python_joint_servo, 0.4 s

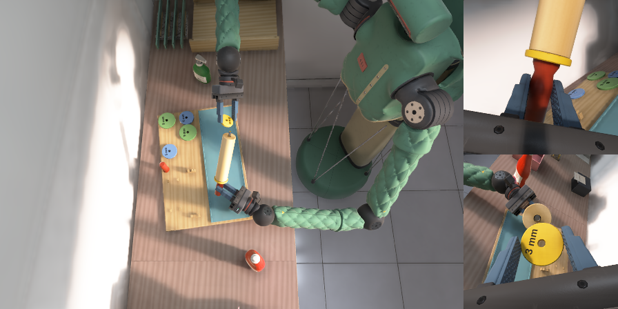R joints 108 47 -98 117 -84 34 -36, 743 -2 420, 35 74 -58, 82 6 57, 54. L joints 21 28 -16 102 -69 33 -105, 853 166 199, 57 -80 20, -56 -56 -61, 27. Torso joints 922. Base. Camera 875 544 1607, -8 -33 -94, -93 37 -5
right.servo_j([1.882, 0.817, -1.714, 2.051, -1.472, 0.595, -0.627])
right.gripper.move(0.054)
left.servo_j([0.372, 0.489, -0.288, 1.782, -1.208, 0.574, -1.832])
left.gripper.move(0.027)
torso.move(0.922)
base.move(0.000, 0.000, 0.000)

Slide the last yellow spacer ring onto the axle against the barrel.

right.servo_j([1.706, 0.826, -1.572, 2.015, -1.220, 0.496, -0.919])
right.gripper.move(0.044)
left.servo_j([0.372, 0.488, -0.287, 1.781, -1.206, 0.573, -1.831])
left.gripper.move(0.000)
